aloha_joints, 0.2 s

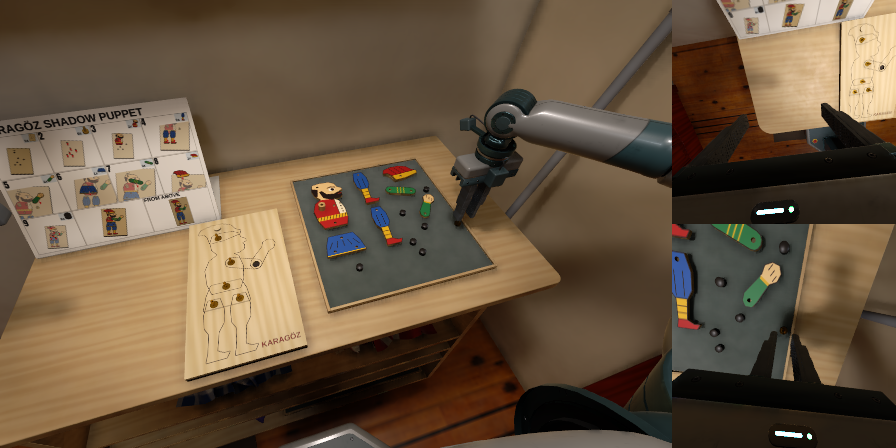R joints 73 70 -80 106 83 -85 35, 536 -464 56, 0 0 -100, 0 -100 0, 24. L joints 104 64 -83 107 -78 107 -135, 529 408 296, 0 0 -100, 0 -100 0, 128. Torso joints 629. Base. Head -16 49. Camera 130 -22 602, 63 -18 -75, -28 -96 0
[1.818, 1.124, -1.444, 1.870, -1.360, 1.870, -2.357, 1.00, 1.267, 1.222, -1.394, 1.843, 1.440, -1.489, 0.617, 0.19, 0.629, 0.000, 0.000, 0.000, -0.279, 0.849]

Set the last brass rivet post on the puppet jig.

[1.817, 1.124, -1.444, 1.870, -1.360, 1.870, -2.357, 1.00, 1.254, 1.211, -1.398, 1.828, 1.430, -1.475, 0.615, 0.19, 0.629, 0.000, 0.000, 0.000, -0.279, 0.849]
